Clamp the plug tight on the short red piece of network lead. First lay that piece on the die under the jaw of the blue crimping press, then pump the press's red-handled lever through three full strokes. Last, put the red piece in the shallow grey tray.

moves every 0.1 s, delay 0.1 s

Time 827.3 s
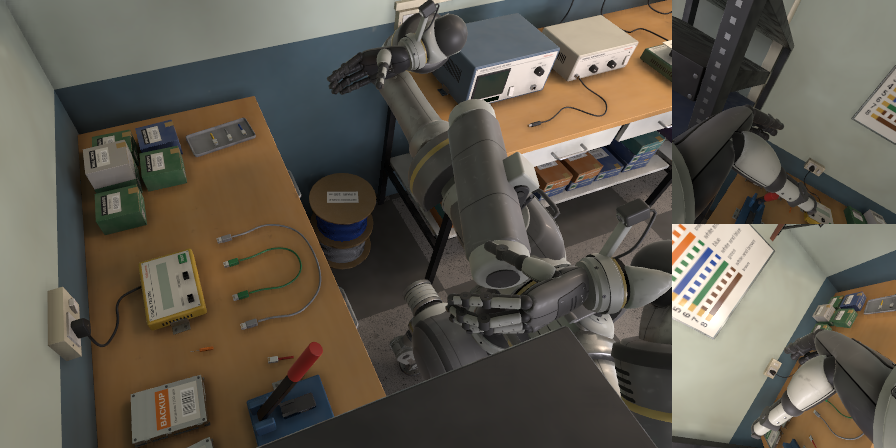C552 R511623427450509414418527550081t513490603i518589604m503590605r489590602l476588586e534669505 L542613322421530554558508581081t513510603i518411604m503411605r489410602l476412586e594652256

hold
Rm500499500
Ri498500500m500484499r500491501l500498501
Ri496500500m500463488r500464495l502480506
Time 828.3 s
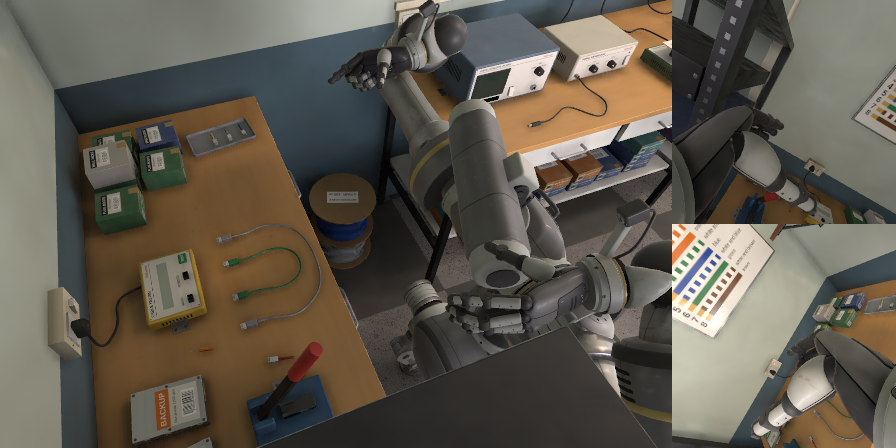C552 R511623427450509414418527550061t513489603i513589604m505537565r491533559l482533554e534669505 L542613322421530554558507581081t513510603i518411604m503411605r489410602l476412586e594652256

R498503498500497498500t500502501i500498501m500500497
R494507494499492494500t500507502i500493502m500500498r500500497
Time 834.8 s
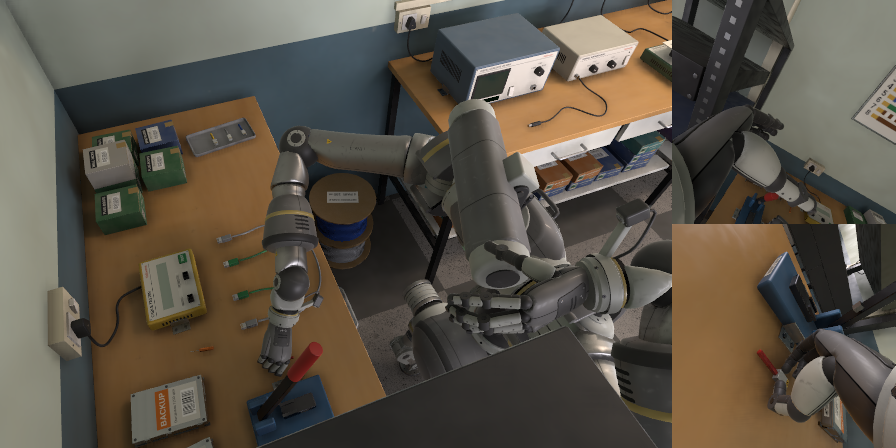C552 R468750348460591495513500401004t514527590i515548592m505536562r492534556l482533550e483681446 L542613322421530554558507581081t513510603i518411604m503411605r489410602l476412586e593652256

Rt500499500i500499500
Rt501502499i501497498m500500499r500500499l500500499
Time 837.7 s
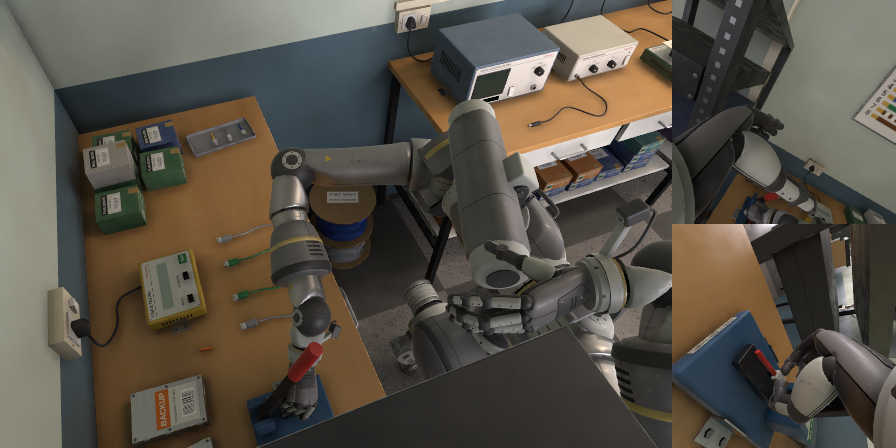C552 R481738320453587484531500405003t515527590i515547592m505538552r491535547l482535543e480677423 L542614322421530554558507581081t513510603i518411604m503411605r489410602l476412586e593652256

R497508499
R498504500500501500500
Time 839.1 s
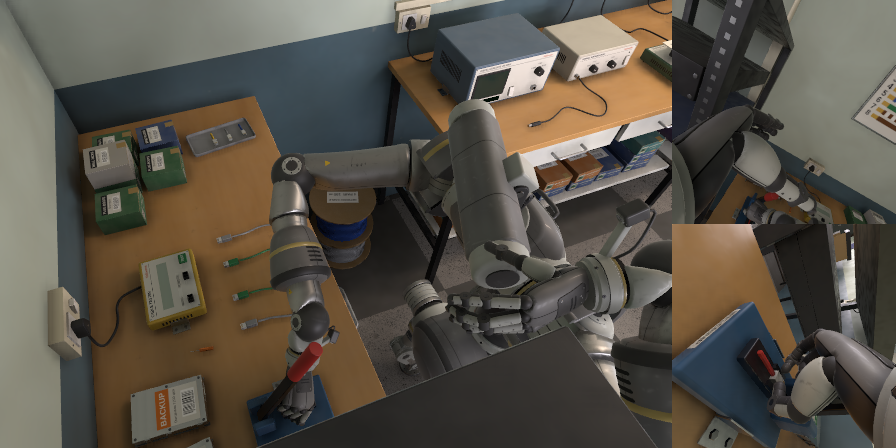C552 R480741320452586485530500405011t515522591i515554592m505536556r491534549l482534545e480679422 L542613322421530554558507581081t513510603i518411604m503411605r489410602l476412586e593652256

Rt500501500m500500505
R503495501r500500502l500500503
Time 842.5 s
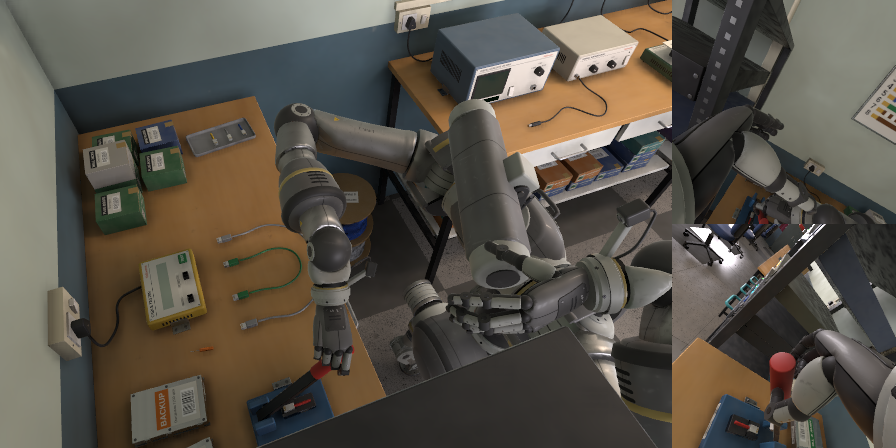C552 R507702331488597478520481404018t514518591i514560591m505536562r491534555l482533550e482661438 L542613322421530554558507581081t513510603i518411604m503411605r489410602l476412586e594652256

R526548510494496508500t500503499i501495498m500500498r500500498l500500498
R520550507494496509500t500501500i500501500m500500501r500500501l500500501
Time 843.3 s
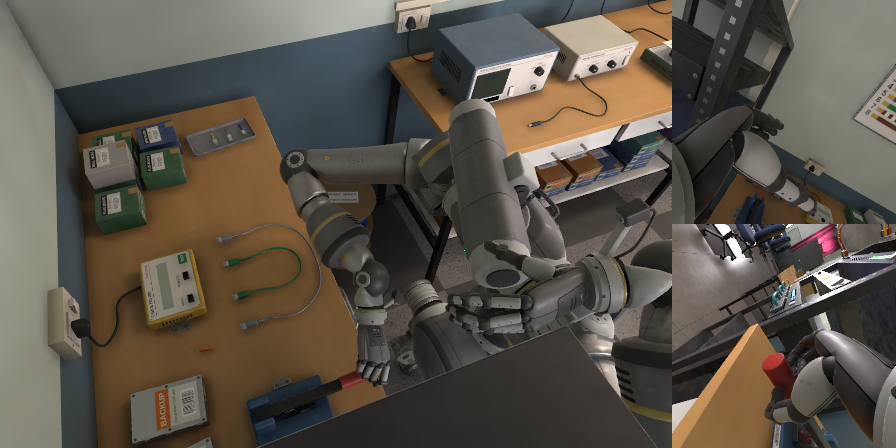C552 R520737336472589464535474410017t514519590i514560591m505536562r492534556l482533550e483693439 L542613322421530554558507581081t513510603i518411604m503411605r489410602l476412586e593652256

Rm499501501
hold
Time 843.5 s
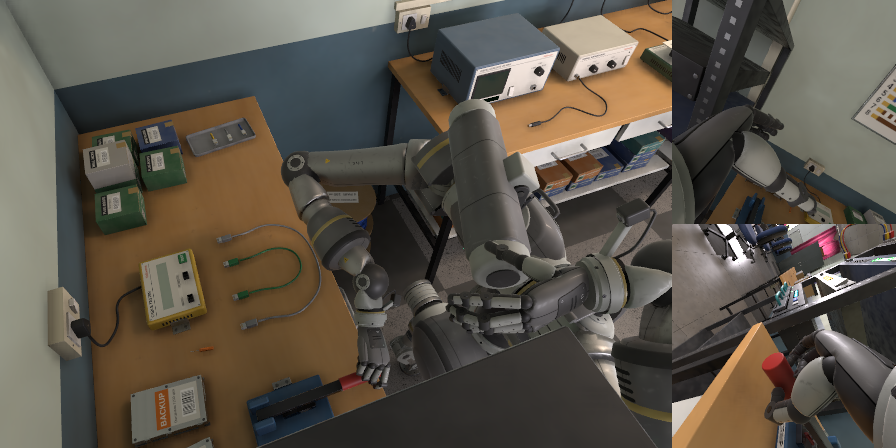C552 R520738335472588463536474410018t514519590i514560591m505537561r492534556l482533550e483693439 L542613322421530554558508581081t513510603i518411604m503411605r489410602l476412586e594652256

hold
R499492500501501499500
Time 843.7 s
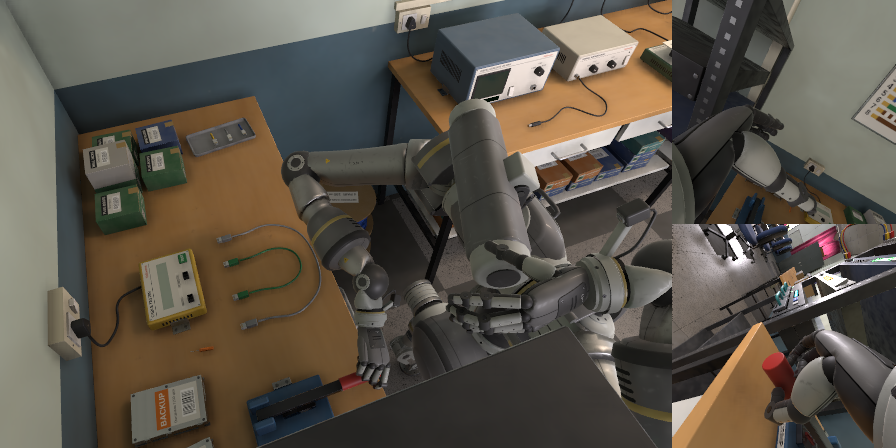C552 R520738335472588463536474410018t514519590i514560591m505537561r492534556l482533550e483693439 L542614322421530554558507581081t513510603i518411604m503411605r489410602l476412586e593652256

R498480499502502496500m500500503
R495465498503503494500m500499502
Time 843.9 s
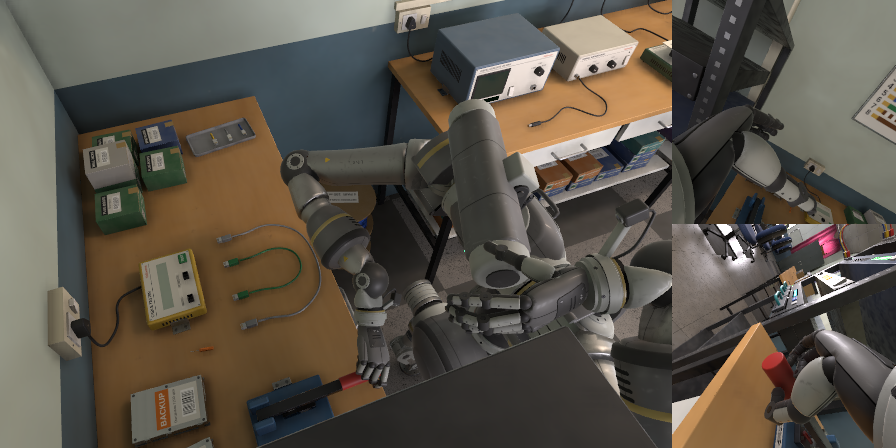C552 R519734335473590464534474409018t514519590i514560591m505537562r492534556l482533550e482690439 L542614322421530554558507581081t513510603i518411604m503411605r489410602l476412586e593652256

R491454497504504492500e495452497
R486449494505505491500e498444497
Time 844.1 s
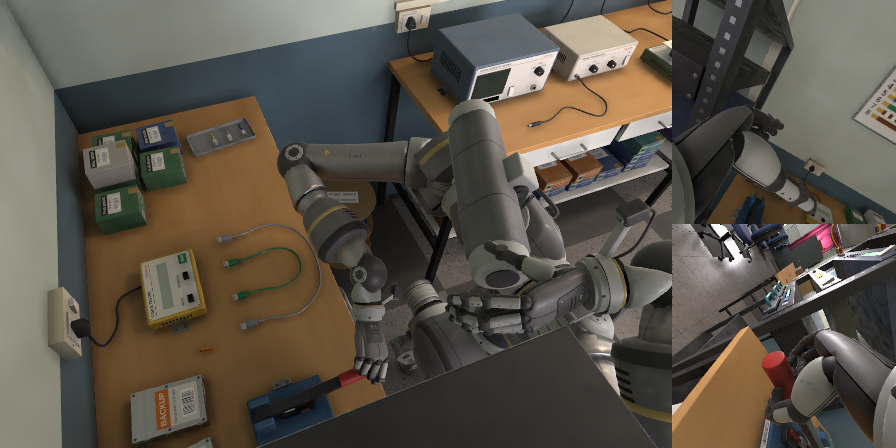C552 R518724335478592468529475408018t514519590i514560591m505536564r492534556l482533550e481680438 L542613322421530554558508581081t513510603i518411604m503411605r489410602l476412586e593652256

R481449492506505491500e502444498
R476451491506504491500m501500500
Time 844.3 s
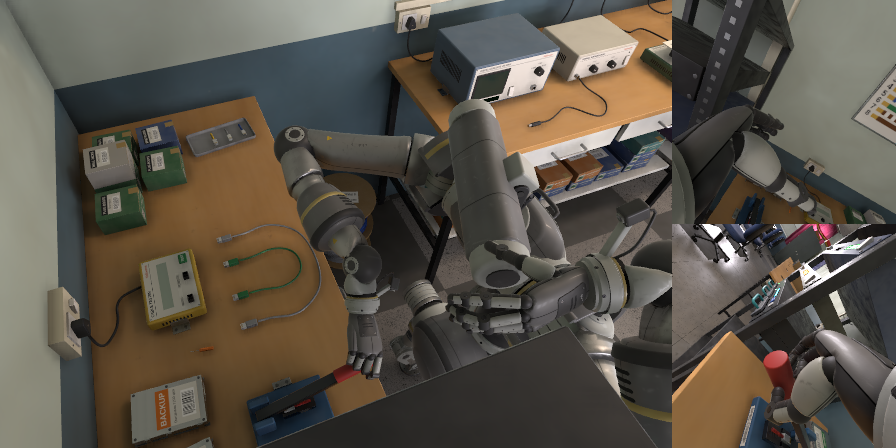C552 R514713333483595473524477406017t514518590i514560591m505536564r492534556l482533550e482668438 L542613322421530554558508581081t513510603i518411604m503411605r489410602l476412586e594652256

R471454489506504491500
R466457487506504491500
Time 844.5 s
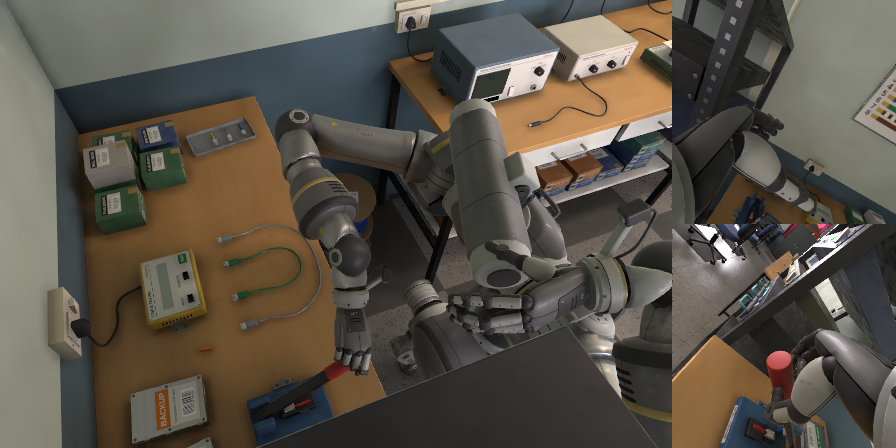C552 R507703331488597478520480404017t514518590i514560591m505536564r492534556l482533550e483658437 L542613322421530554558508581081t513510603i518411604m503411605r489410602l476412586e594652256

R464461486507503491500
R466469487506502492500m500500499
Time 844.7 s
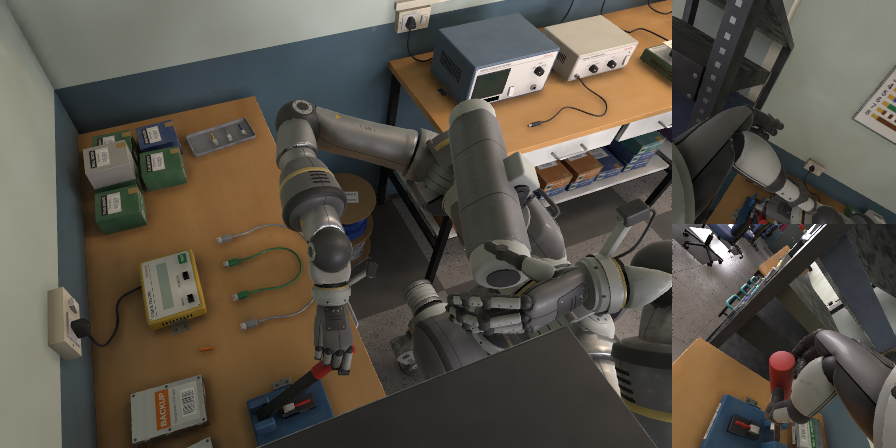C552 R500694328494598483516484403018t514518590i514560591m505536564r492534556l482533550e484654435 L542614322421530554558507581081t513510603i518411604m503411605r489410602l476412586e594652256

R469477488505502494500
R476485491504501496500t500501500
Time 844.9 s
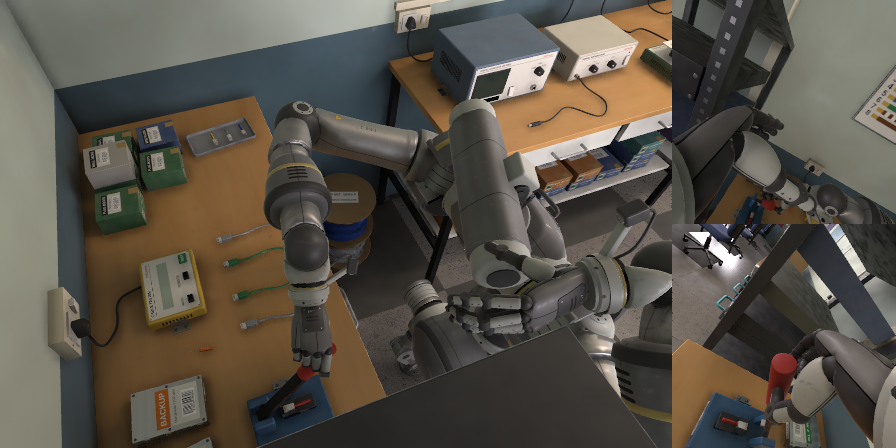C552 R493689326499599487514487402018t514518590i514560591m505536563r492534556l482533550e483654431 L542614322421530554558507581081t513510603i518411604m503411605r489410602l476412586e594652256

R485491494503501497500m500500499
R501501500500500500500e501497501
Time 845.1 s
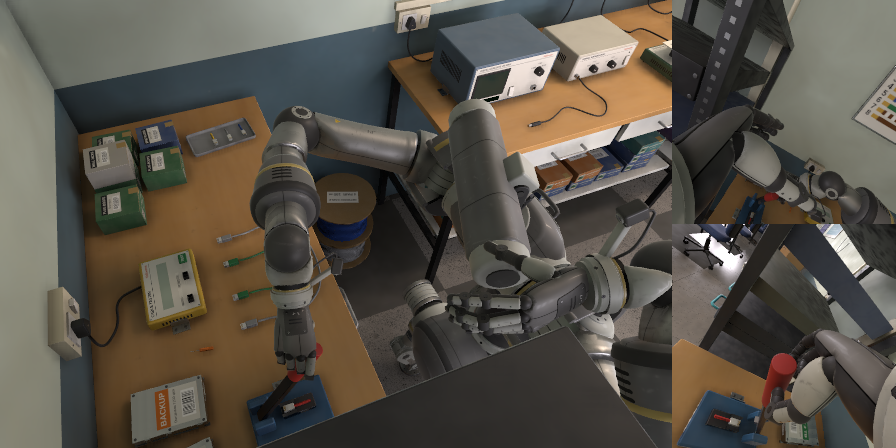C552 R489687324501599489513489401017t514519590i514560591m505536563r492534556l482533550e483655429 L542614322421530554558507581081t513510603i518411604m503411605r489410602l476412586e594652256

R518511506497499504500
R531521512495499506500
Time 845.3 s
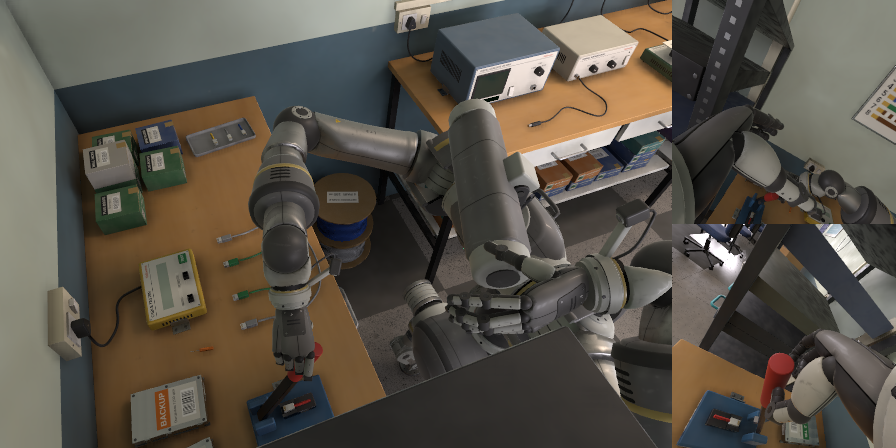C552 R493689325499599487514488402018t513519590i514560591m505536562r492534556l482533550e484654431 L542613322421530554558507581081t513510603i518411604m503411605r489410602l476412586e594652256

R538529515493498507500
R539537515493497508500m500500501
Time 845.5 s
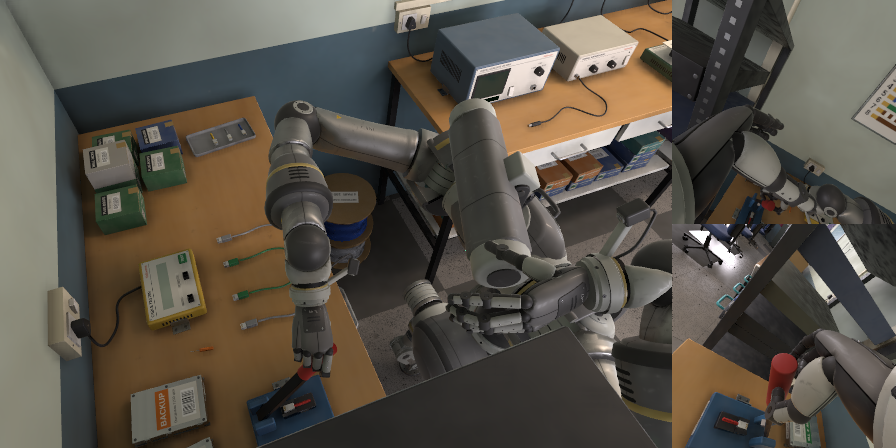C552 R500695328494598482517483403017t513519590i514560591m505537562r492534556l482533550e484654435 L542613322421530554558507581081t513510603i518411604m503411605r489410602l476412586e594652256

R536542514494496508500t501501500
R532545512494496508500
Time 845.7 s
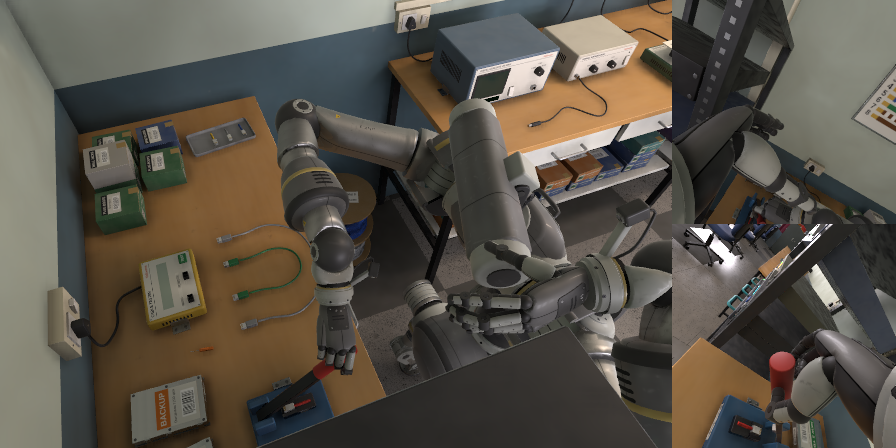C552 R508704331488597477520480404017t514519590i514560591m505536562r492534556l482533550e483658437 L542613322421530554558507581081t513510603i518411604m503411605r489410602l476412586e594652256

R527548510494496509500
R521551508494496509500e495549499
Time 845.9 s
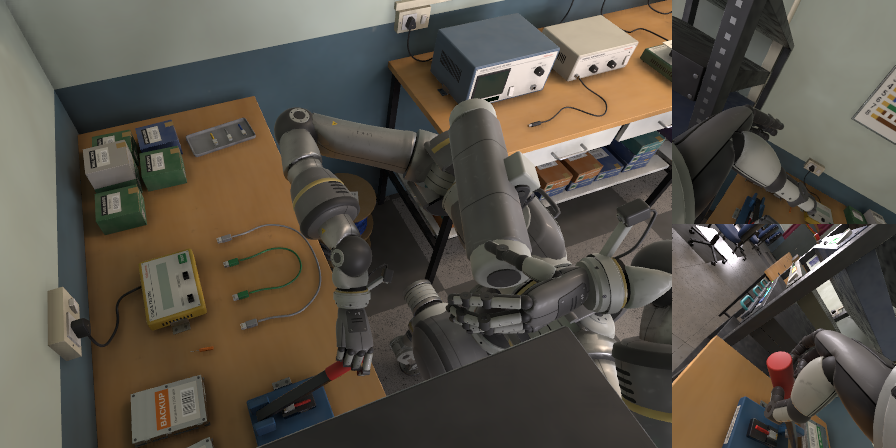C552 R514714334483595472525477406017t514519590i514560591m505536562r492534556l482533550e482667438 L542613322421530554558507581081t513510603i518411604m503411605r489410602l476412586e594652256

R516552506495495509500
R511546503496496509500m499500500
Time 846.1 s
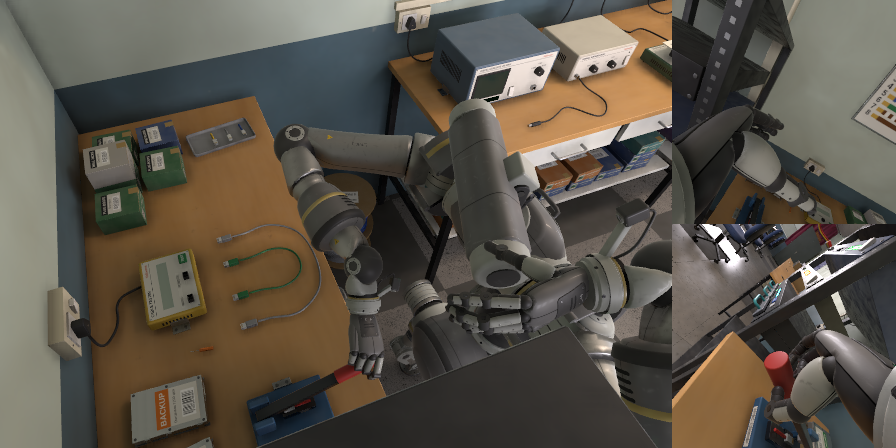C552 R518725335478592468530475408017t514519590i514560591m505536562r492534556l482533550e481678438 L542614322421530554558507581081t513510603i518411604m503411605r489410602l476412586e594652256

R506538502496497507500
R503528501497497505500
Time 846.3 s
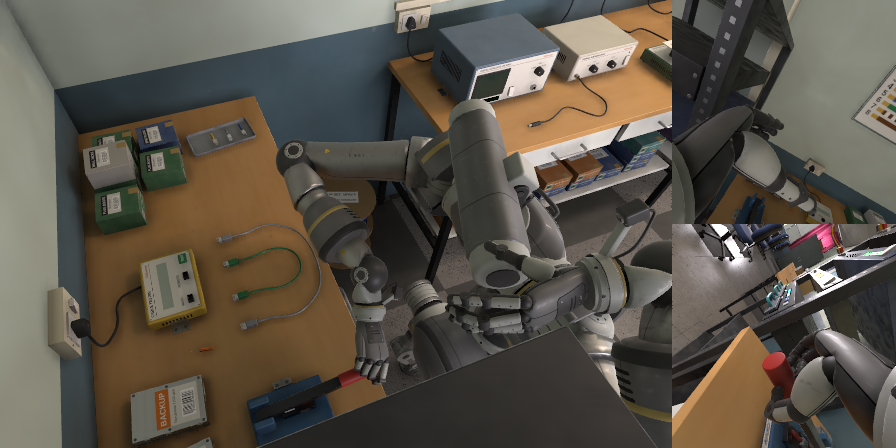C552 R520734335474590465533474409017t514519591i514560591m505536562r492534556l482533550e482688438 L542613322421530554558507581081t513510603i518411604m503411605r489410602l476412586e594652256

R500518500499498503500t499500500m500500501
R500509500
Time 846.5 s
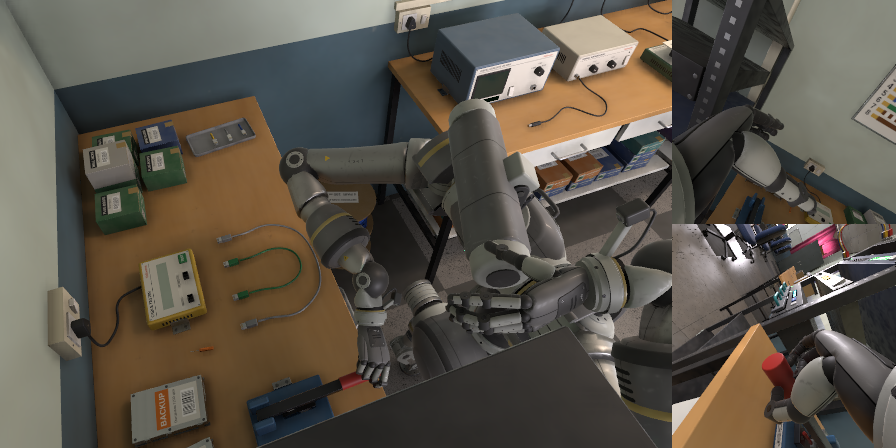C552 R520738335472589463535474410017t514519591i514560591m505536562r492534556l482533550e483691439 L542613322421530554558508581081t513510603i518411604m503411605r489410602l476412586e594652256

R500503500500500501500
hold
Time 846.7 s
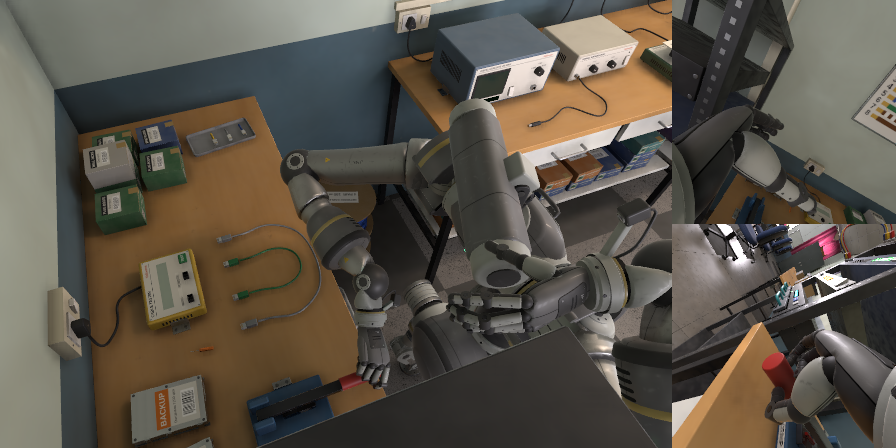C552 R520738335471588463536474410017t513519591i514560591m505537561r492534556l482533550e483692439 L542613322421530554558508581081t513510603i518411604m503411605r489410602l476412586e594652256

hold
R499492500501501498500e497489497
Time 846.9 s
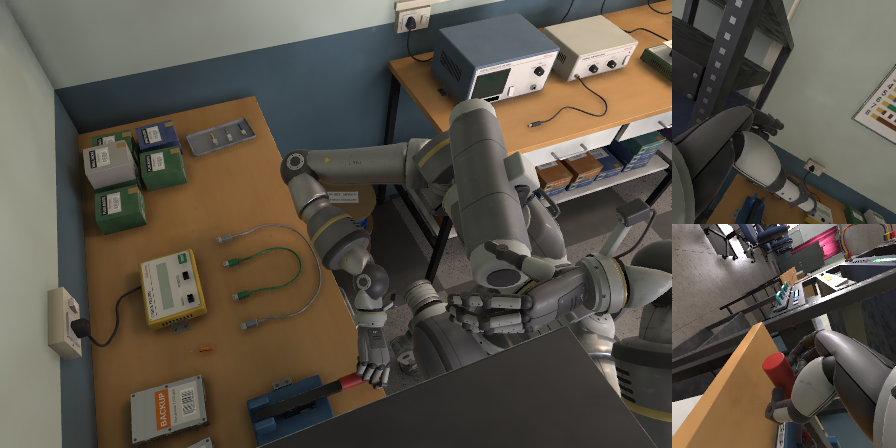C552 R520738335471588463536474410017t513519591i514560591m505537561r492534556l482533550e483692439 L542614322421530554558507581081t513510603i518411604m503411605r489410602l476412586e594652256

R498480499502502496500m501500503e495478497
R495465497503503494500t501500500e496464497
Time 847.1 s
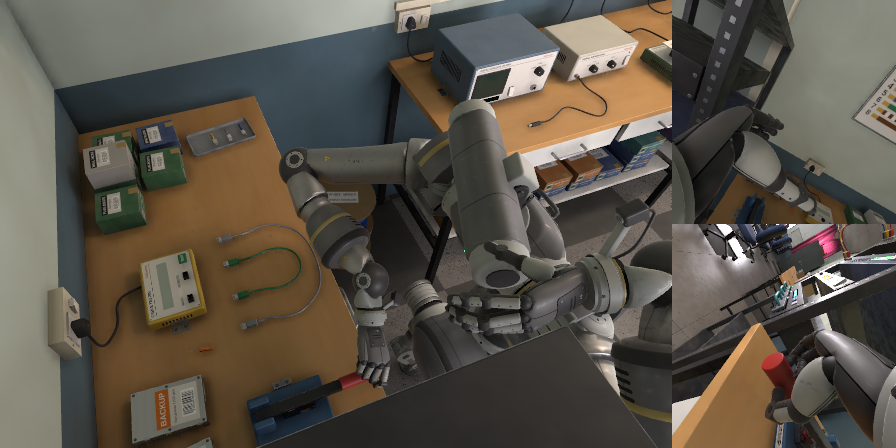C552 R519734335473590465534474409017t513519591i514560591m505536562r492534556l482533550e482687438 L542614322421530554558507581081t513510603i518411604m503411605r489410602l476412586e593652256

R491454496504504492500e497452498
R486449495505505491500e500444499
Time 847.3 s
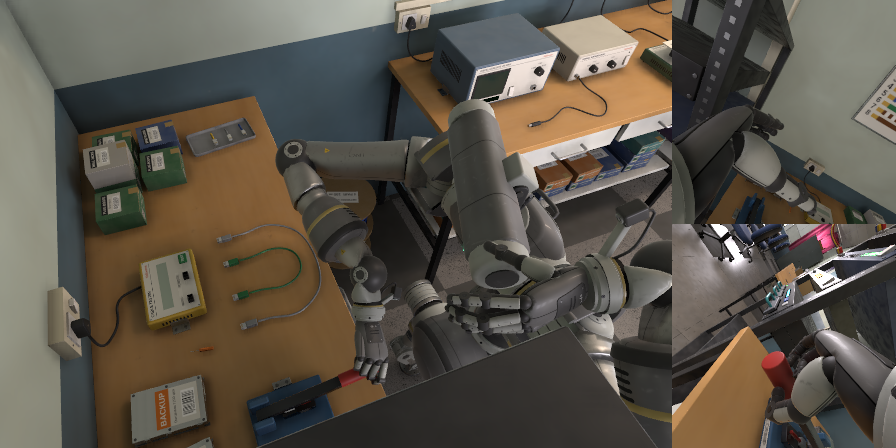C552 R518724335478592468529475408017t514519591i514560591m506537564r492534556l482533550e481677438 L543613322421530554558508581081t513510603i518411604m503411605r489410602l476412586e594652256

R481450493505505491500e504443500
R476451491506504491500m500500499e508446500
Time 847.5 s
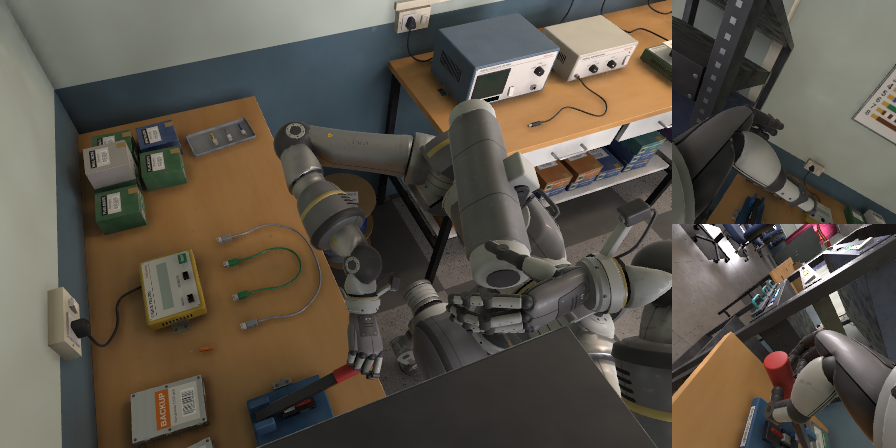C552 R514713333483595472524477406017t514519591i514560591m506537564r492534556l482533550e482664438 L542614322421530554558507581081t513510603i518411604m503411605r489410602l476412586e593652256

R471453489506504491500
R466457487506504491500
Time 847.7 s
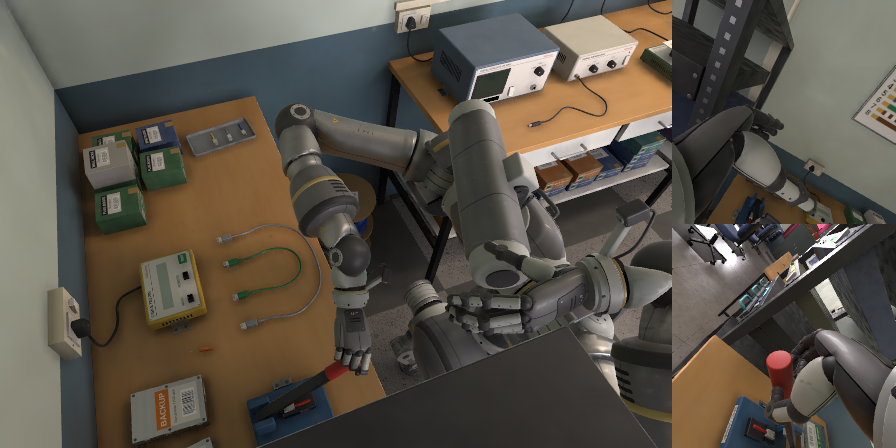C552 R508703331488597477520480404017t514519591i514560591m506537563r492534556l482533550e484654437 L543613322421530554558508581081t513510603i518411604m503411605r489410602l476412586e594652256

R464462485507503491500m499500499
R465469486507502492500
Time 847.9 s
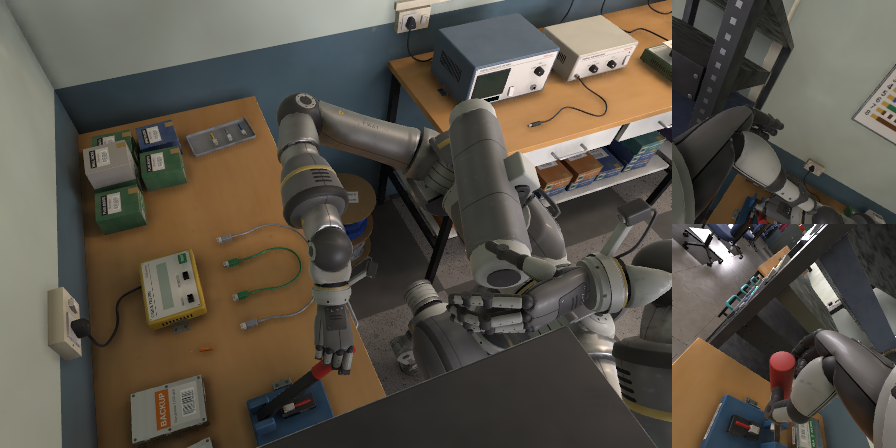C552 R500694328494598483516484403017t514519591i514560591m505537563r492534556l482533550e485651435 L542614322421530554558507581081t513510603i518411604m503411605r489410602l476412586e594652256

R470477488506502494500
R477485491504501496500
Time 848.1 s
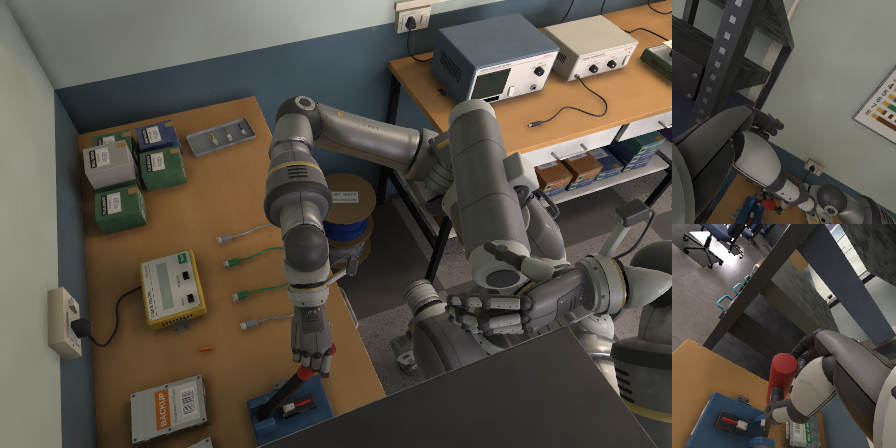C552 R493689325499599487514488402018t514518591i514560591m505537562r492534556l482533550e484651431 L542614322421530554558507581081t513510603i518411604m503411605r489410602l476412586e593652256

R485491494502501497500t499501500
R501501500500500500500
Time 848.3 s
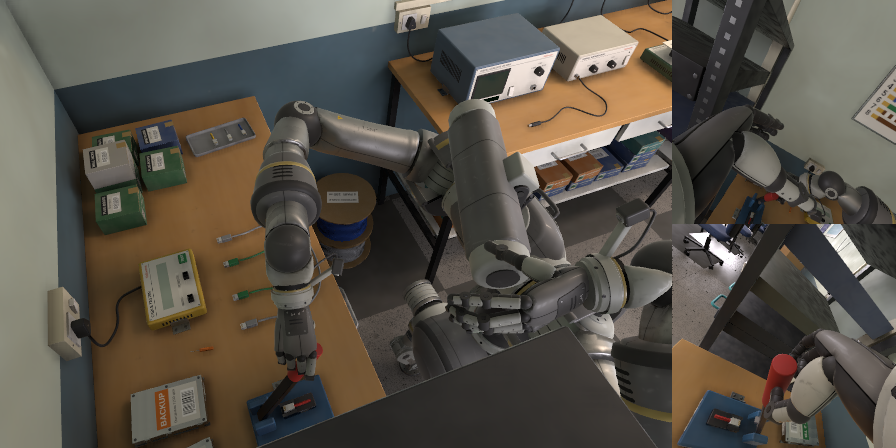C552 R489687324501599489513489402018t514518591i514560591m505537562r492534556l482533550e484652429 L542613322421530554558507581081t513510603i518411604m503411605r489410602l476412586e593652256

R517511506497499503500e502495511
R531521512495499506500e503494518
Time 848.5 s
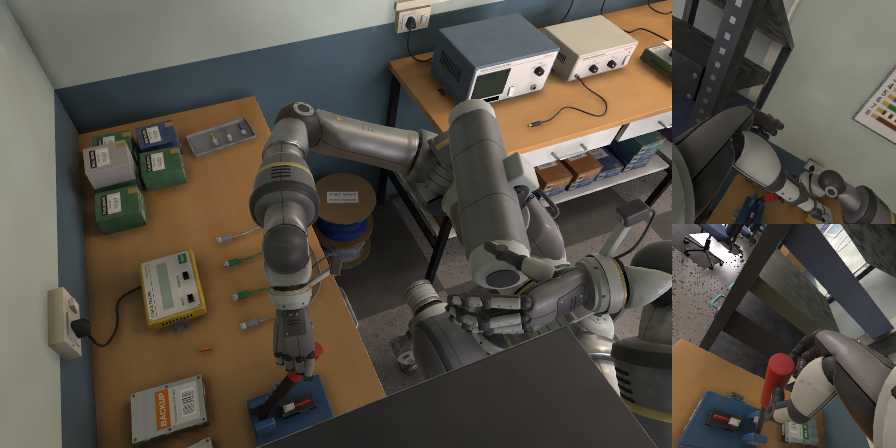C552 R493689325499599487515487402018t513518591i514560591m505537562r492534556l482533550e484651431 L542614322421530554558507581081t513510603i518411604m503411605r489410602l476412586e593652256

R538529515494498508500e503496518
R539537515493497508500t501501499m501500500e501503513
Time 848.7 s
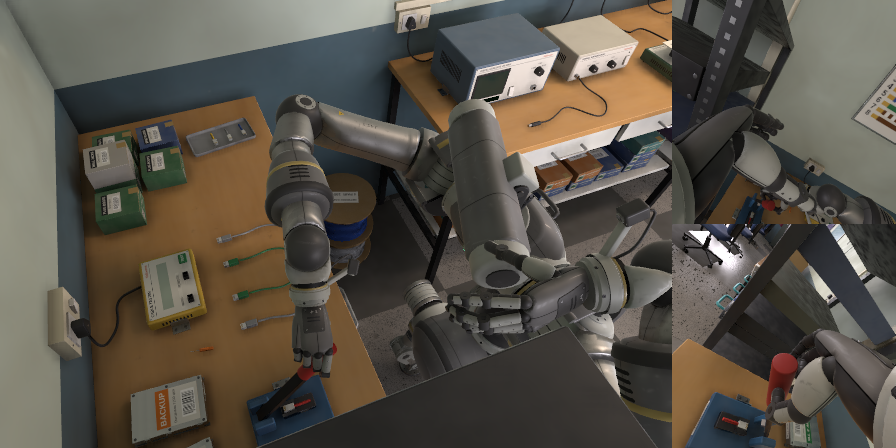C552 R501695328493598483517484403018t513519591i514560591m505537562r492534556l482533550e485650435 L542613322421530554558508581081t513510603i518411604m503411605r489410602l476412586e594652256

R536541514493496508500e497514508
R532545512494496508500
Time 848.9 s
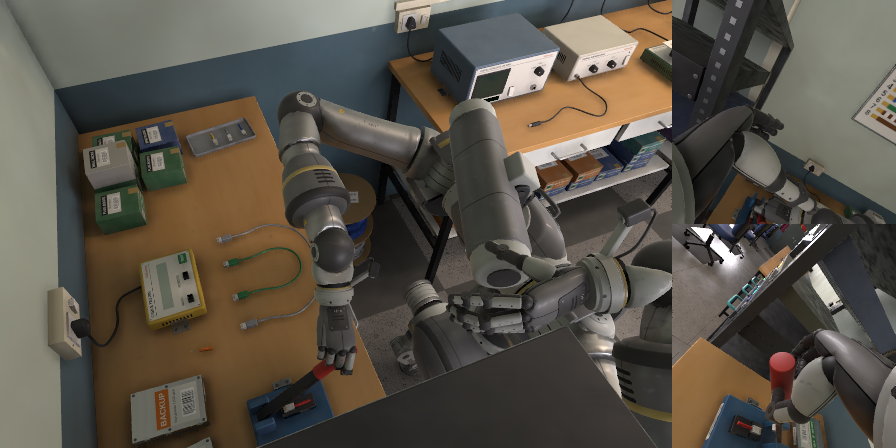C552 R508704331488597477521480404017t514519590i514560591m505537562r492534556l482533550e484653437 L542613322421530554558508581081t513510603i518411604m503411605r489410602l476412586e594652256

R527548510494496509500m500499501
R522551508494495509500
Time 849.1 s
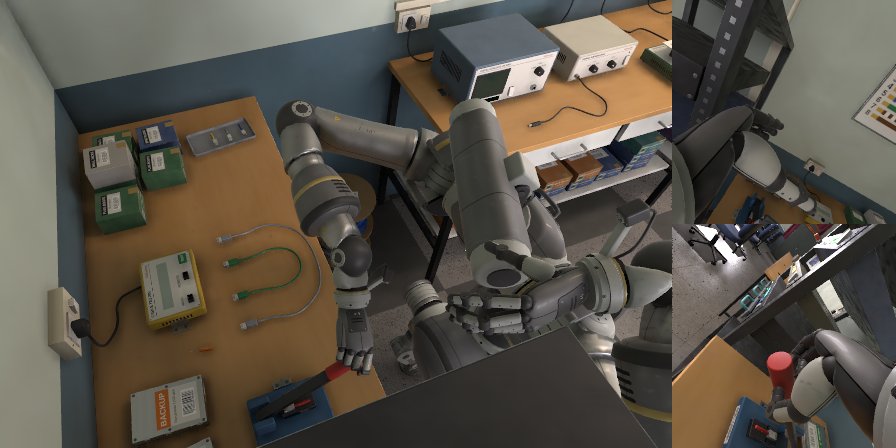C552 R514714334483595473525477406017t514519590i514560591m506537562r492534556l482533550e482662437 L542614322421530554558507581081t513510603i518411604m503411605r489410602l476412586e594652256

R516551506494495509500
R510546504495496508500t500500501e499551500
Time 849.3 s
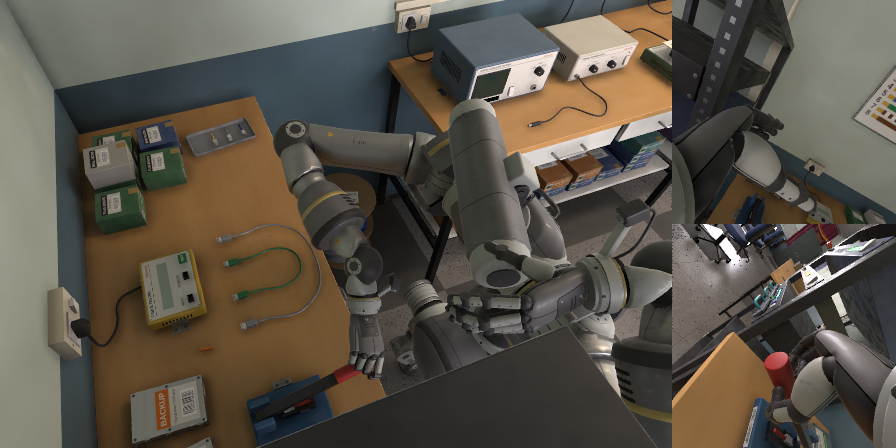C552 R518725335478592468530475408017t514519590i514560591m505536562r492534556l482533550e481676437 L542613322421530554558507581081t513510603i518411604m503411605r489410602l476412586e594652256

R506539502497497507500e502539500
R503528500498498506500e503527500
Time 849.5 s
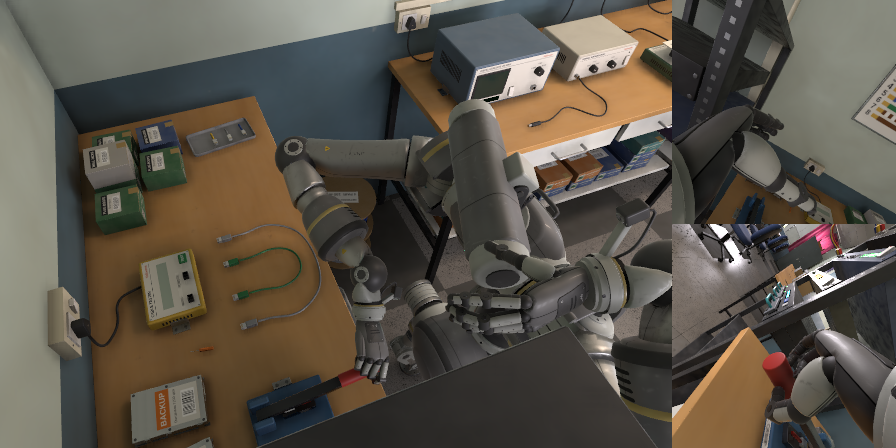C552 R519734336474590465533474409017t514519591i514560591m505536562r492534556l482533550e481684437 L542614322421530554558507581081t513510603i518411604m503411605r489410602l476412586e593652256

R501517500
R500509500500499501500m500501501
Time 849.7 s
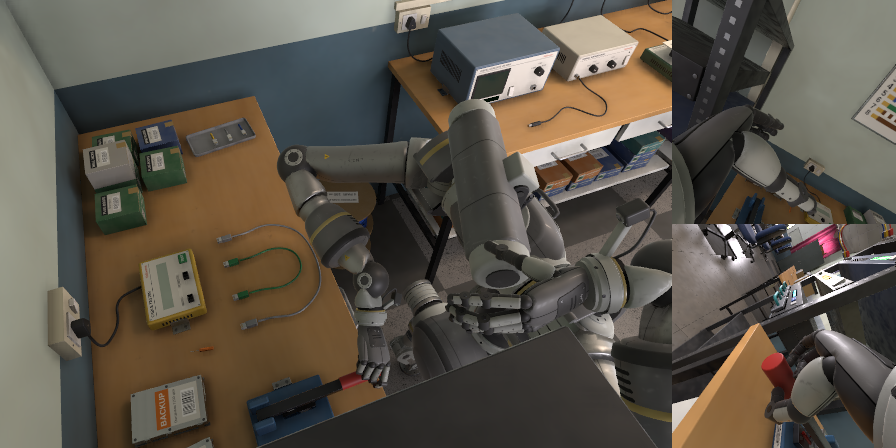C552 R520738336472589463535474410017t514519591i514560591m505536562r492534556l482533550e482688437 L543613322421530554558508581081t513510603i518411604m503411605r489410602l476412586e594652256

hold
R499503500500500500500
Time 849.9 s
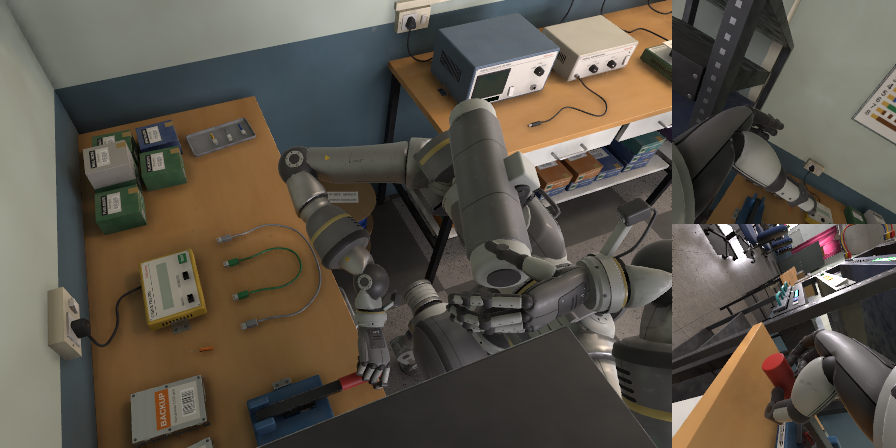C552 R520738335472588463536474410017t514519591i514560591m506537561r492534556l482533550e482688437 L542613322421530554558507581081t513510603i518411604m503411605r489410602l476412586e594652256

Rt500500499
Rm499500502
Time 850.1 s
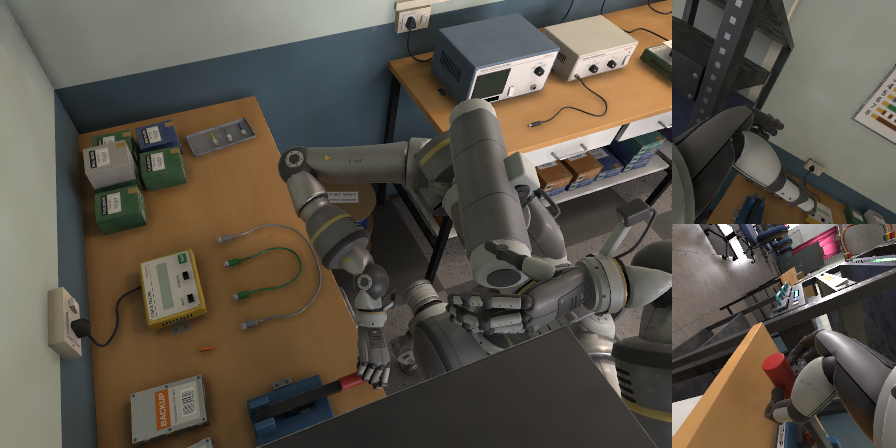C552 R520738335472588463536474410017t514519590i514560591m505537561r492534556l482533550e482688438 L542614322421530554558507581081t513510603i518411604m503411605r489410602l476412586e594652256

R500501500
R499493500501501498500
R498481499502502496500m500500502
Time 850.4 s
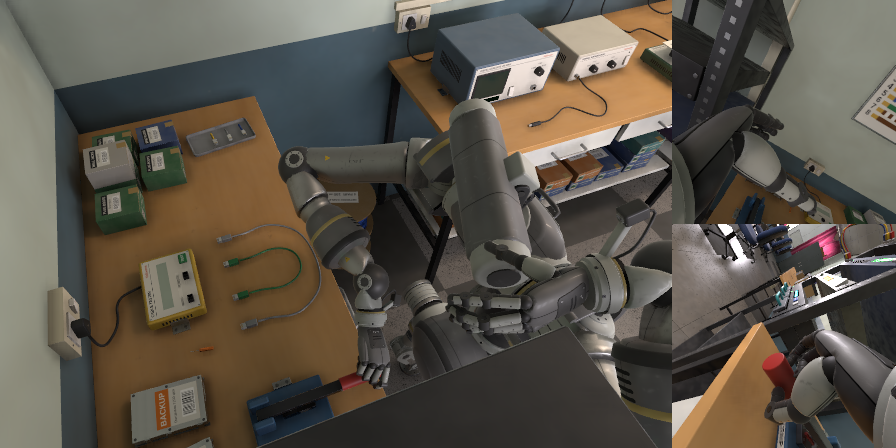C552 R520738336472589463535474410017t514519590i514560591m505537562r492534556l482533550e482687438 L542614322421530554558507581081t513510603i518411604m503411605r489410602l476412586e594652256

R495465497503503495500m500500502
R492454496504504493500
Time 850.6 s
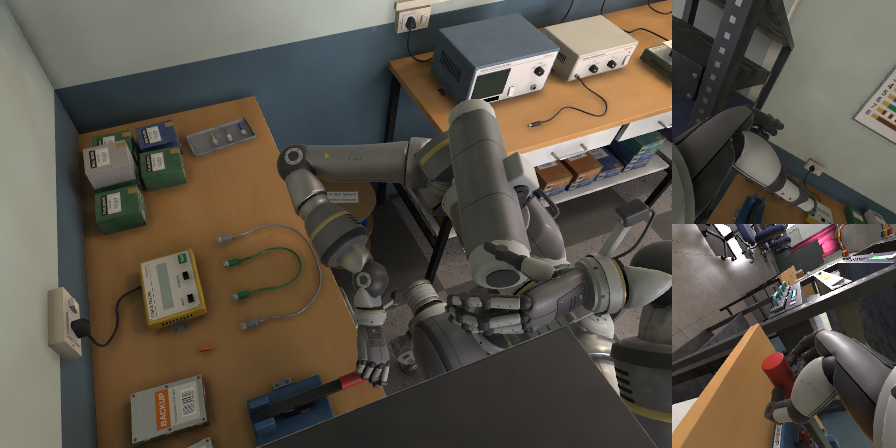C552 R519732335474590465533474409017t514519590i514560591m505537563r492534556l482533550e481680437 L542614322421530554558507581081t513510603i518411604m503411605r489410602l476412586e594652256

R487450495505504491500e502441499
R481450493505504491500e507438500
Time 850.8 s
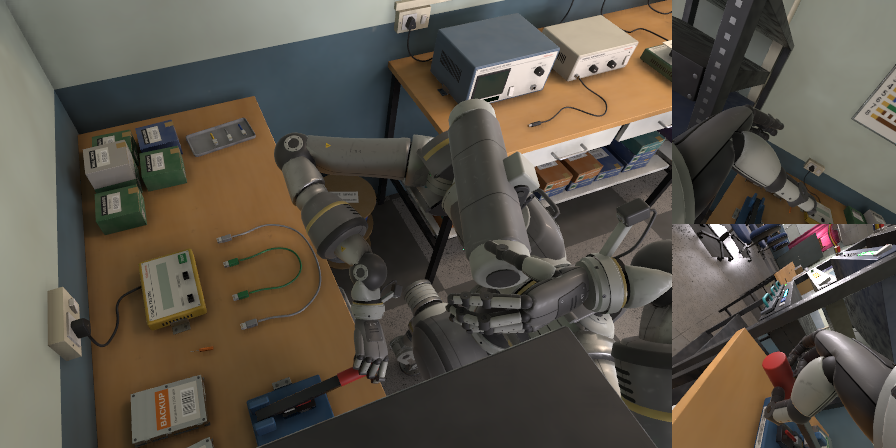C552 R517722335479593469528476407017t514519590i514560591m505537564r492534556l482533550e481668437 L542613322421530554558508581081t513510603i518411604m503411605r489410602l476412586e594652256

R476452491506504491500m501500500
R472454489506504491500t500498500i500502500
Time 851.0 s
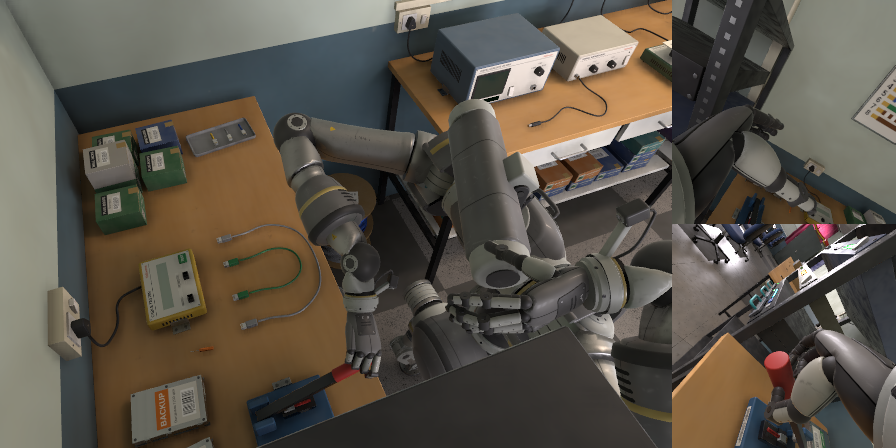C552 R513711333484595473524478406017t514519590i514560591m505537564r492534556l482533550e484655437 L542613322421530554558507581081t513510603i518411604m503411605r489410602l476412586e594652256

R468458487506504491500m501500499
R465462486507504491500
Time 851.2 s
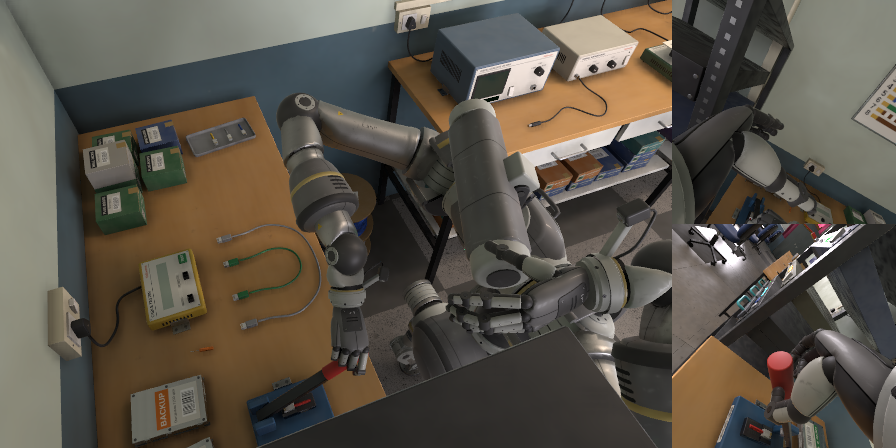C552 R506701330489597478520481404019t514518590i514561591m505537564r492534556l482533550e486647436 L542613322421530554558508581081t513510603i518411604m503411605r489410602l476412586e594652256

R466469487506503492500t499496500i499504500
R470477489505502494500
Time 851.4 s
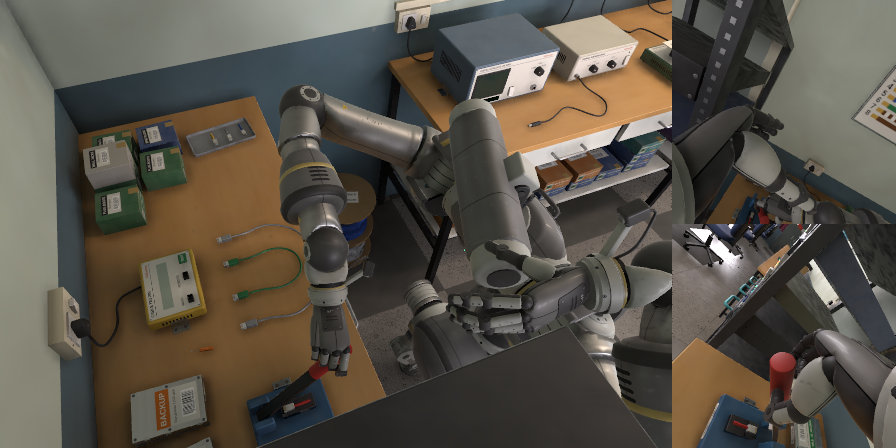C552 R499693327495599484516485402020t514517590i514562591m506537563r492534556l482533550e486646434 L542614322421530554558507581081t513510603i518411604m503411605r489410602l476412586e594652256

R477485492504501496500m500499499
R484490494503501497500
